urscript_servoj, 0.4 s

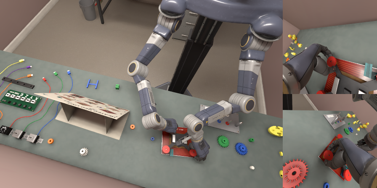R joints 18 54 -60 57 81 -89 -88, 498 -52 46, 0 0 -100, -44 90 0, 35, tips 15 22 124, 23 72 125, 6 72 125, -10 40 62, -21 40 56. L joints 8 53 -65 63 9 -98 98, 587 122 47, -1 0 -100, -56 -83 0, 35, tips 15 -21 124, 24 -71 125, 6 -72 125, -10 -40 63, -21 -39 57. Torso joints 621. Base. Camera 789 -143 921, -45 -12 -88, -32 95 3
servoj([0.3178, 0.9443, -1.0534, 0.9877, 1.4224, -1.5570, -1.5389]) # right
rq_move(161) # right
set_thumb([0.015, 0.022, 0.124]) # right
set_index([0.023, 0.072, 0.125]) # right
set_middle([0.006, 0.072, 0.125]) # right
set_ring([-0.010, 0.040, 0.062]) # right
set_little([-0.021, 0.040, 0.056]) # right
servoj([0.1428, 0.9187, -1.1276, 1.1037, 0.1626, -1.7177, 1.7105]) # left
rq_move(161) # left
set_thumb([0.015, -0.021, 0.124]) # left
set_index([0.024, -0.071, 0.125]) # left
set_middle([0.006, -0.072, 0.125]) # left
set_ring([-0.010, -0.040, 0.063]) # left
set_little([-0.021, -0.039, 0.057]) # left
set_torso([0.621])
set_base([0.000, 0.000, 0.0000])

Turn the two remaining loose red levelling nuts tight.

servoj([0.5842, 0.6844, -1.1221, 1.4525, 0.9960, -1.2270, -0.6560]) # right
rq_move(201) # right
set_thumb([0.017, 0.040, 0.120]) # right
set_index([0.022, 0.063, 0.123]) # right
set_middle([0.006, 0.063, 0.122]) # right
set_ring([-0.010, 0.040, 0.059]) # right
set_little([-0.021, 0.041, 0.053]) # right
servoj([0.5336, 0.8689, -1.3506, 1.4066, 0.3200, -1.2397, 0.9733]) # left
rq_move(200) # left
set_thumb([0.016, -0.038, 0.120]) # left
set_index([0.023, -0.061, 0.123]) # left
set_middle([0.006, -0.064, 0.123]) # left
set_ring([-0.010, -0.040, 0.059]) # left
set_little([-0.021, -0.039, 0.054]) # left
set_base([0.000, 0.000, 0.0001])
